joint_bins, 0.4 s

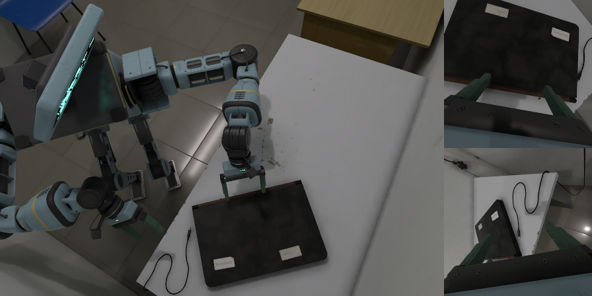R joints 126 7 -83 99 -125 70 118, 557 136 867, 53 45 -72, -19 -76 -62, 110. L joints 135 91 -92 118 -98 66 25, 511 460 832, 52 -7 -85, -7 -100 3, 110. Torso joints 242. Camera 827 386 1807, -45 4 -89, 27 96 -9

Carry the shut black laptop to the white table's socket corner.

128 128 128 128 128 128 128 255 125 121 135 161 119 154 169 255 128
